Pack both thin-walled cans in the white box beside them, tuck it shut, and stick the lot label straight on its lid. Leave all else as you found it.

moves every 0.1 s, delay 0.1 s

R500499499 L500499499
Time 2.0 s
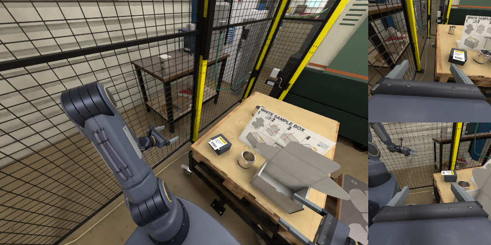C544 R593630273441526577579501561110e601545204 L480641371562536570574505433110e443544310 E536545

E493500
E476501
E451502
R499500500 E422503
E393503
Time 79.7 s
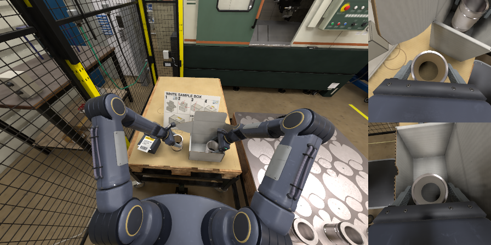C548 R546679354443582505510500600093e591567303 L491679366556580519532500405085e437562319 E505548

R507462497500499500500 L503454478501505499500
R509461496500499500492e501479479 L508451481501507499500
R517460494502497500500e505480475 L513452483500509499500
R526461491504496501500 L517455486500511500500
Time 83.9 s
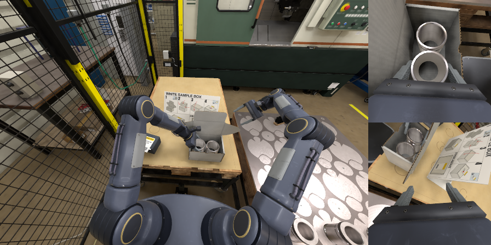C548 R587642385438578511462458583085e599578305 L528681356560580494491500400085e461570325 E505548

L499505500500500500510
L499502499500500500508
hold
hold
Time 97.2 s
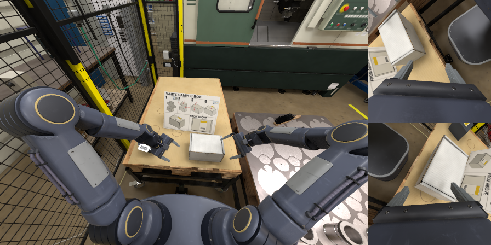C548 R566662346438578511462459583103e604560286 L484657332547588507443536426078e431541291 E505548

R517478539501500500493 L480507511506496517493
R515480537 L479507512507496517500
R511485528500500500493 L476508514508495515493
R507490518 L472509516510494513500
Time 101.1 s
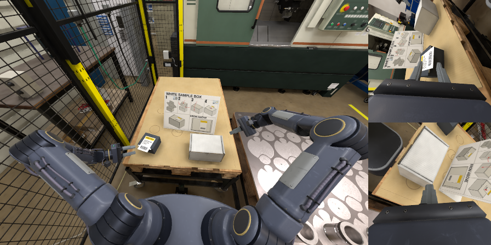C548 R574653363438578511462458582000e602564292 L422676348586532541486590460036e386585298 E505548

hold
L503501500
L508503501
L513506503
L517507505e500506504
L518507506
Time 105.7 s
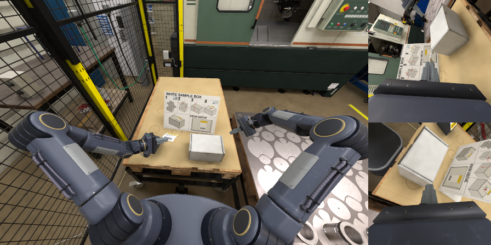C548 R574653363438578511462458582000e602564292 L481653354583528548489593464000e400568303 E505548

L553488503502498499500
L553492501504497499500
L553496498505495499500e534511535
L553500495505494499500e544513538
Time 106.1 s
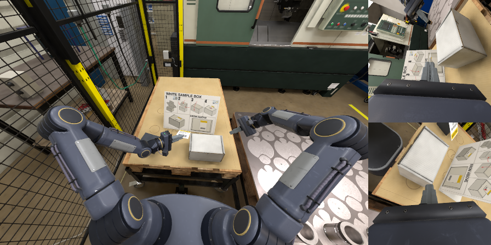C548 R574653363438578511462458582000e602564292 L504649354582524552492594468000e411572315 E505548

L551503493505494499500e549516537
L551506491505494499500
L551508489505494499500
L550509488505494499500
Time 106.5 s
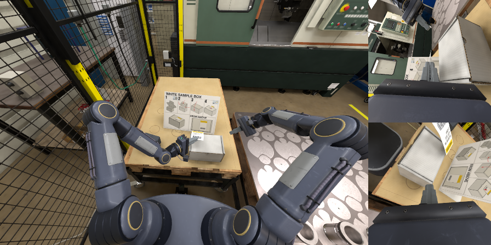C548 R573653363438578511462458582000e602564292 L526652351577519560496597474000e432580329 E505548

L546507488504495499500
L533504491503496500500
L522503494502498500500
L510501497501499500500
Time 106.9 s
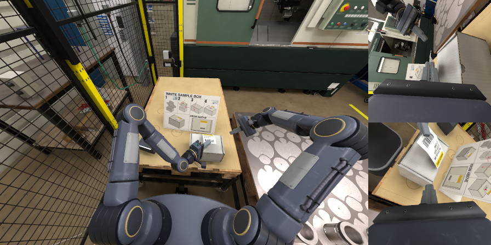C548 R573653363438578511462458582000e602564292 L541654347574516565497598479000e449589335 E505548

L503500498
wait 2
L499499500
hold
R496500500 L499500500
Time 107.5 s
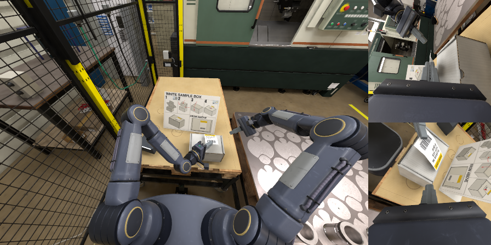C548 R573653363438578511462458582000e602564292 L542655347574516566498598479000e451589335 E505548

R490501500 L499502499501500499500
R479503501 L499505499
R467505503 L499508499501500500500
R458507504500501500500 L499509498501500500500
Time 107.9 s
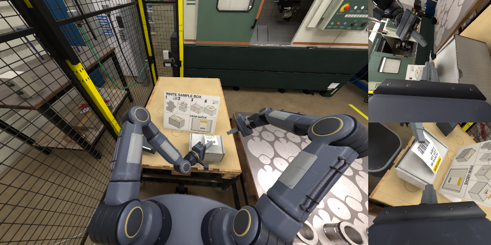C548 R566655364438578511462458582000e600564294 L541657347574515566498598480000e451592336 E505548

R455509504 L498511498
R456511504 L498511498501500500500e506511502
R457514504 L499512497502500500500
R461515503 L500511496
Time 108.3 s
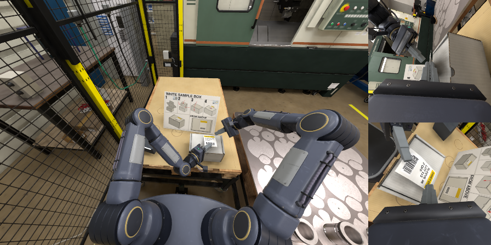C548 R547660366438578511463458583000e594565300 L541662346574514566498598482000e453597337 E505548

R465516502 L499510496501500499500
R476514501 L499506497
R489513500
R497511499
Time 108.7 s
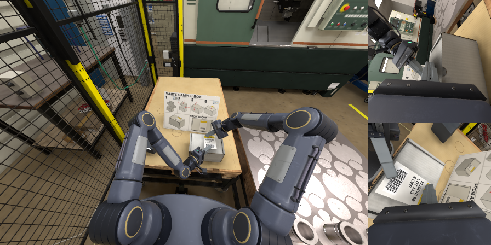C548 R537667367438578511462458583000e591568305 L541665345574513566499598483000e454600337 E505548

R500507499
R500504500 L500499499
hold
hold
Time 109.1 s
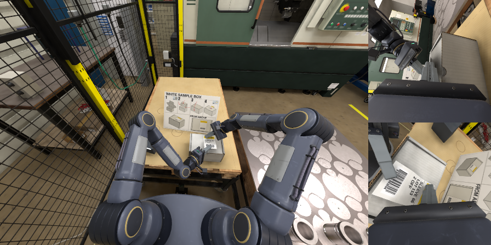C548 R537668367438577511463458583000e591569306 L541665346574513566499598483000e454601338 E505548

hold
L500499499500500500516
L500498499
hold
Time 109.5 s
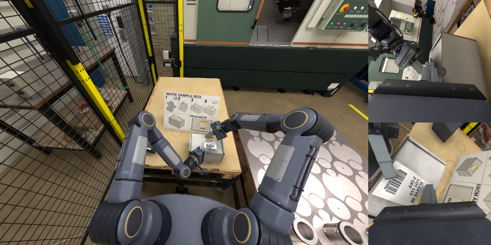C548 R537668367438577511463458583000e591569306 L541665346574513566499598482001e454600338 E505548

hold
hold
hold
R500502500
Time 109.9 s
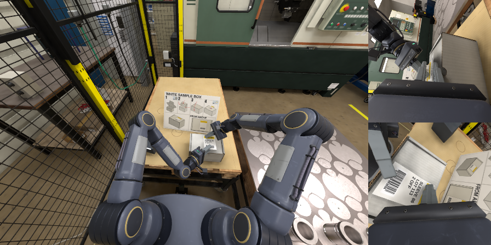C548 R537668367438577511463458583000e591569306 L541665346574513566499598482016e454600338 E505548

L500499499
R500502499 L499498496
R500502496 L498498488
R499502492 L497498478
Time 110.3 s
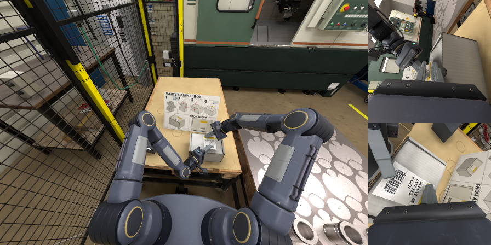C548 R537668367438577511463458583000e591569305 L541664344574513566499598482016e455600337 E505548

R499503488 L496498475
R498503483 L492497476501500500540
R498504477 L481496483501500500540
R497504472 L470495491500500500540
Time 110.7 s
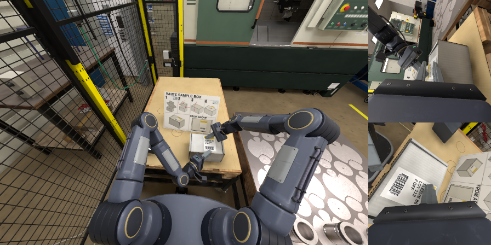C548 R537668362438577513463457582000e593567303 L537663334574513566499599483025e455603338 E505548

R497504468 L463493495500500500540e474488498
R496504466 L460493497500500500540
R496505464 L460493497500500500540
R497503469 L461493498500500500540
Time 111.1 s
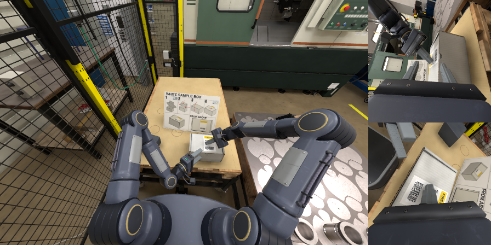C548 R536668351438577513463457582000e595564298 L521661333574513566498598483070e443598336 E505548

R501497482 L465493499500500500540
R506490500 L470492501
R510489518e499500501 L473490503e478480488
R512493528 L472488505e478475485
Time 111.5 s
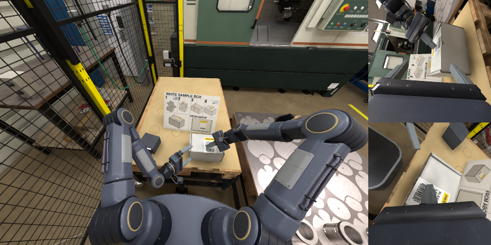C548 R538666350438578512463458583000e596562296 L508657334574513566498598483110e431590332 E505548

R513497533 L472488505e477474483
R513498533 L473489505e477477481
R511501528 L475489504e481478481
R508505520 L478490504
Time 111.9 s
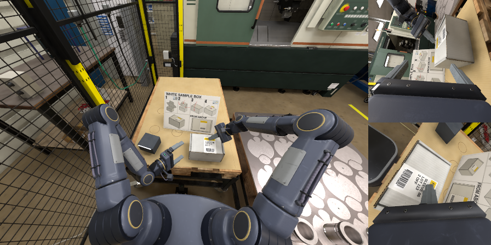C548 R543665363438578511462458583000e595566301 L496653336574513566498598483110e422579325 E505548

R506507511 L482491504
R504509504 L485492505
R501506491 L492495503
R498503478 L497498500
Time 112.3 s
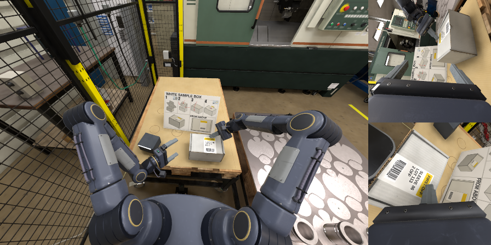C548 R545668366438577512463457583000e596569303 L490650338574513566498598482110e417573319 E505548

R497504468
R496504465 L500499499
R496504466
R496504466
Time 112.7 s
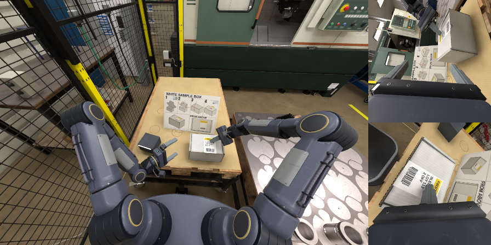C548 R544668355438577513463457582000e598565297 L490650338574513566498598482110e417573319 E505548

R496504468
R497504473
R498504482
R498503489
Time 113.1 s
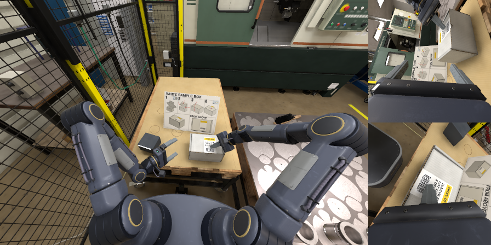C548 R543668346438577513463457582000e600563293 L490650338574513566498598483110e417573319 E505548

hold
hold
R499490495
R501476494499499500540
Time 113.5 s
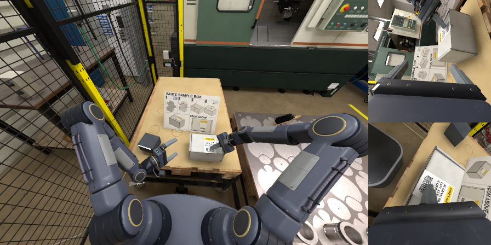C548 R543667345438577512463458583000e599562292 L490650338574513566498598482110e417573319 E505548

R511466492500500500540
R524464488500500500540
R535466483500500500540
R539470480500499500540
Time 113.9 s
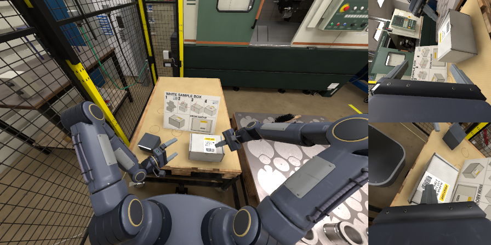C548 R552653341438578512463458583013e599552280 L490650338574513566498598483110e417573319 E505548

R540473480500499500540
R538475481499500500540
R529480485499500500540
R519487490500500500540
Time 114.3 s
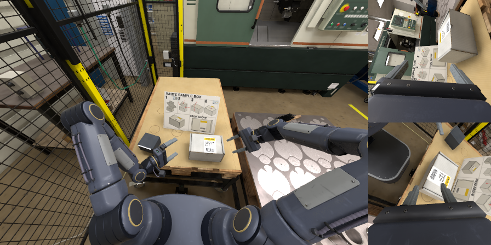C548 R567643333438578512463458583071e598546268 L490650338574513566498598483110e417573319 E505548

R509494495500500500539
hold
hold
hold
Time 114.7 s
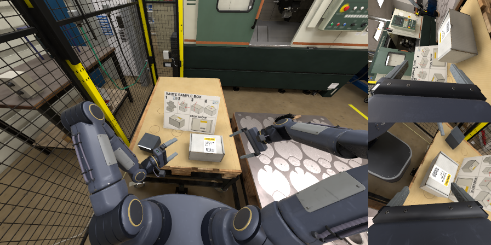C548 R569642332438578511463458583110e597545266 L490650338574513566498598483110e417573319 E505548

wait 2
R497501503
R494504507500500500493
R488508513
R484511518
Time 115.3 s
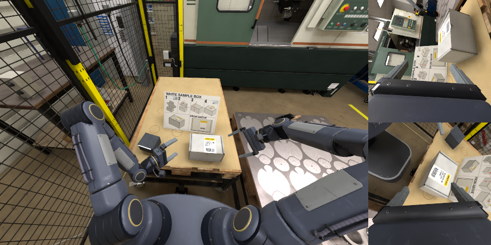C548 R567644335438578511463458583110e598547270 L490650338574513566498598483110e417573319 E505548

R481513522
R480513523
R479513523501500500493
R479514524
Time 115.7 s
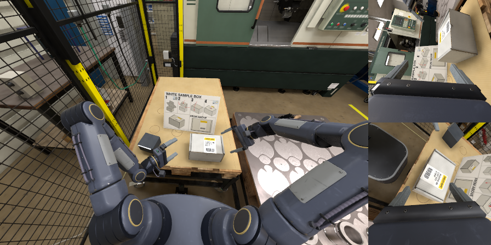C548 R558650345438578511462458583096e599552280 L490650338574513566498598482110e417573319 E505548

R480514523501500500493
R480515523
R481515521500500500493
R481515518
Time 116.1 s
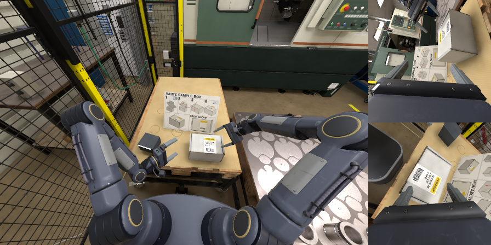C548 R550656355438578511462458583082e597558291 L490650338574513566498598482110e417573319 E505548

R481516514501500500493
R482517510
R485518507500500500493
R488517505
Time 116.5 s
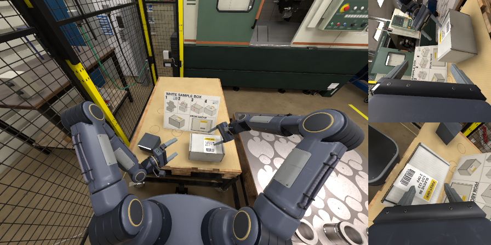C548 R543663360438578511462458583068e595564299 L490650338574513566498598482110e417573319 E505548

R493514502500500499493
R495513501
R495511505502501501493
R495511507
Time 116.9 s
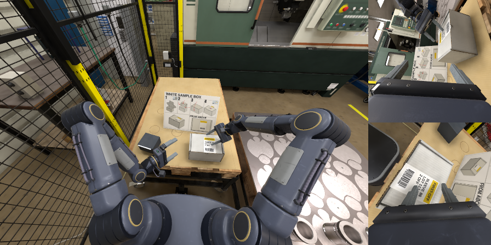C548 R542666360439579508461461584056e594565302 L490650338574513566498598483110e417573320 E505548

R494509511504501501493e506513505
R494509513e506512505
R494509514505501501493e504511506
R494510514506501502500
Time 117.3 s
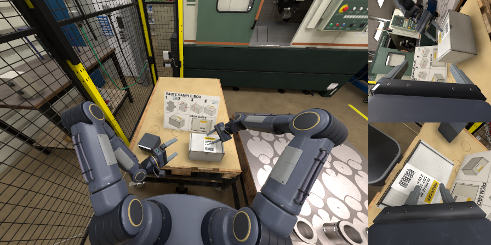C548 R542666362439579507461463584046e594566303 L490650338574513566498598483110e417573320 E505548

R493511512506501502493
R493511512
R492511511506501502493
hold
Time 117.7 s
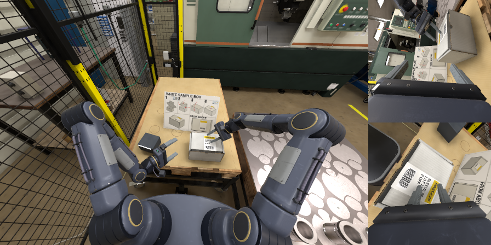C548 R542665363439579507461463584036e593567303 L490650338574513566498598483110e417573320 E505548

R492512508506501502493
hold
R492511508505501502493
hold
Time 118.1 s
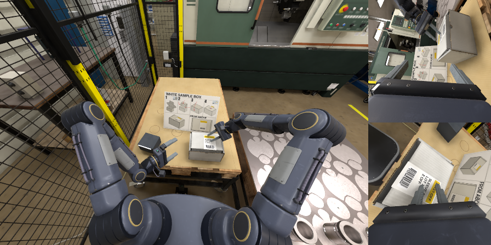C548 R543666363439579508461462584025e594567303 L490650338574513566498598483110e417573320 E505548

R492510508504501502493
hold
R492510507505501501493
R492509507
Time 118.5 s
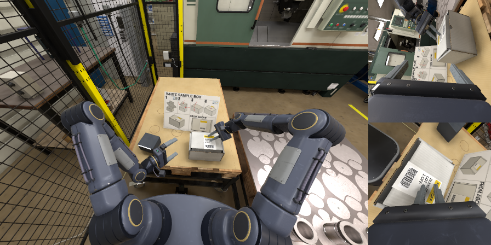C548 R542666363439579508461461584015e594567303 L490650338574513566498598483110e417573320 E505548

R492509506504501502494
hold
R494507503503501501497
hold
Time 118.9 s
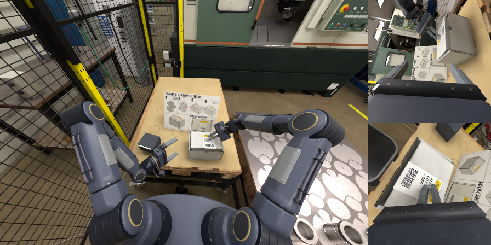C548 R542667364439578510462460583003e594568303 L490650338574513566498598483110e417573320 E505548

R494506503502501501497
hold
hold
R495505501
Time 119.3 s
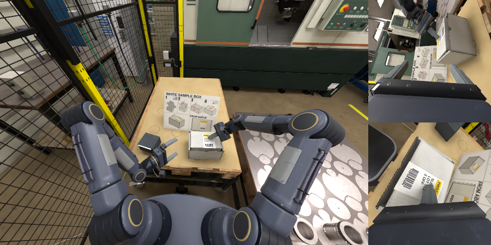C548 R542667364439578511462459583000e595568303 L490650338574513566498598483110e417573320 E505548

R495505498
R495506495
R495506493
R495505492
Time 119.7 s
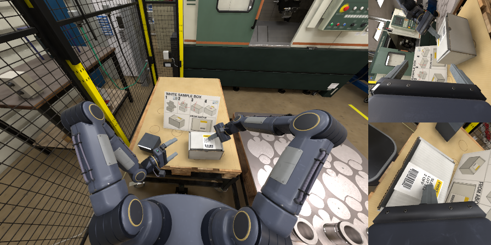C548 R542668362439578511462459583000e595567302 L490650338574513566498598483110e417573319 E505548

R495504490
R495503488
R496502485
R497503481
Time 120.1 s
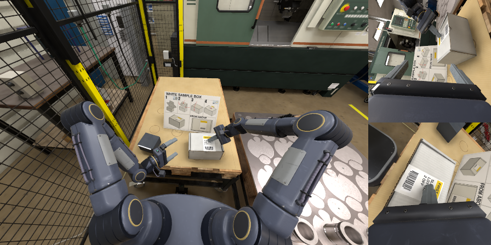C548 R541668358439578513463457582000e597566299 L490650338574513566498598482110e417573319 E505548

R498504478
R499504478
R500504479
R502504482498499500500
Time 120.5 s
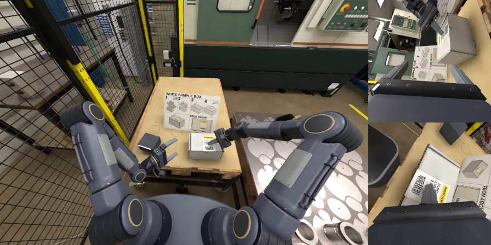C548 R540668352438577513463456582000e599565296 L490650338574513566498598483110e417573319 E505548

R505504486
R507504490
R509503493
R509503494
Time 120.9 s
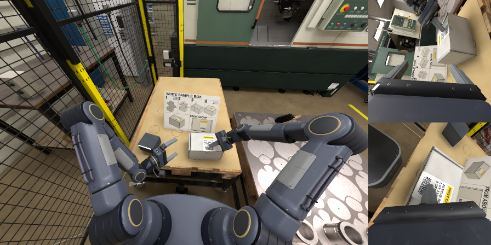C548 R542668349437577512463457582000e600564295 L490650338574513566498598483110e417573319 E505548

hold
hold
hold
hold
R504490498
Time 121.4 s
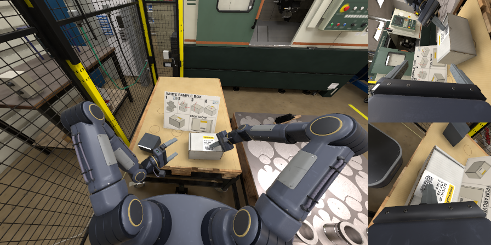C548 R543669349437577512463457582000e600564294 L490650338574513566498598483110e417573319 E505548

R507476497500500499540
R515465493500500499540
R525464488500500499540
R535467485500500500540
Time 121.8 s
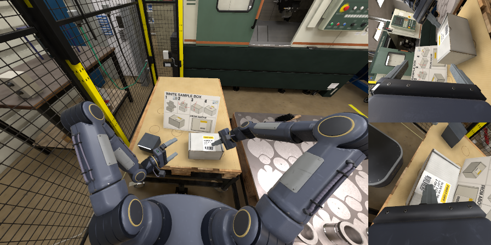C548 R547659347438578512462458582009e599556285 L490650338574513566498598483110e417573319 E505548

R540470483500500500540
R542472483499500500540
R539475483499499500540
R529481487500499500540
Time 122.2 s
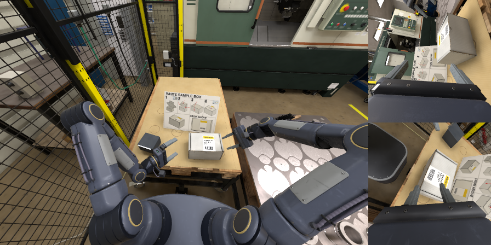C548 R564646340438578512463458583067e599549272 L490650338574513566498598483110e417573319 E505548

R519488492500500500536
R508494496
R503498498
hold
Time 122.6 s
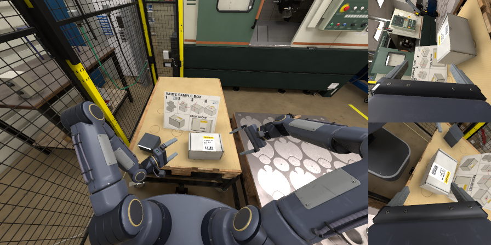C548 R571642337438578511463458583110e599547269 L490650338574513566498598483110e417573319 E505548

hold
hold
hold
hold
